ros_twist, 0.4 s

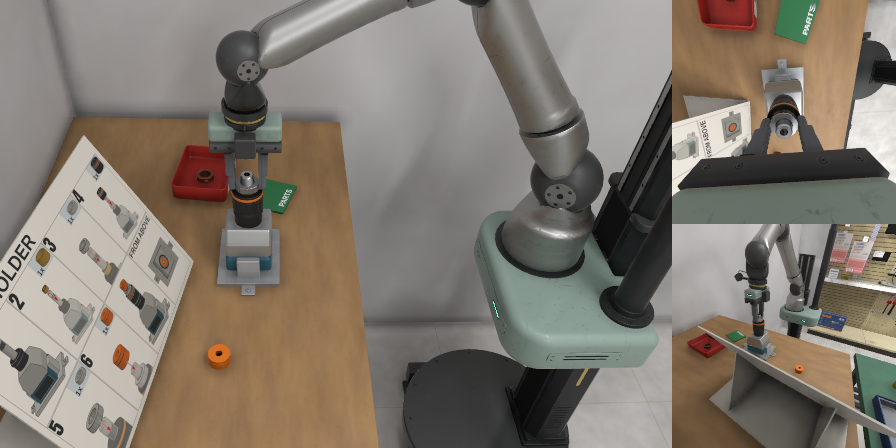R 578 -13 187, 0 0 -100, -100 -2 0, 38. Camera 528 818 868, -9 -73 -68, -100 6 7

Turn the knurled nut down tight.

twist: {linear: {x: 0.000, y: 0.000, z: 0.000}, angular: {x: 0.00, y: 0.00, z: -2.03}}
gripper: {position: 0.000}
